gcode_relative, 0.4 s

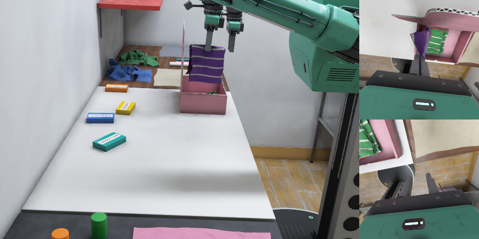R 324 -433 192, 0 0 -100, -1 -100 0, 36. L 448 -120 257, 6 1 -100, -4 -100 -1, 3. Base. Camera 551 1363 570, -1 -93 -38, -100 -1 4

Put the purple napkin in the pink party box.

T2 G91 G1 X2.2 Y-50.2 Z-2.4 A0.0 B0.0 C0.0 S0.6
